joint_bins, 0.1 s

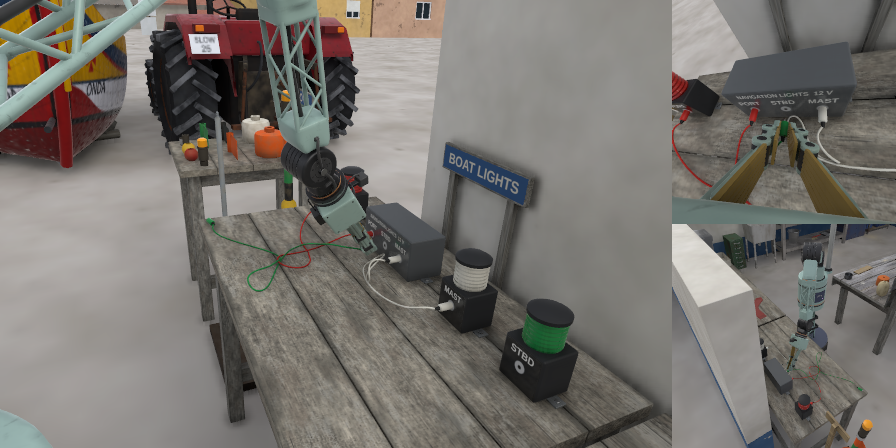R joints 43 60 103 33 -24 -162, 682 -718 66, 28 -57 -77, -94 -1 -34, 14. Torso joints 246. Camera -251 -225 599, 83 -36 -42, -39 -92 3

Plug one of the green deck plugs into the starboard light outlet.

128 128 127 128 129 127 0 128
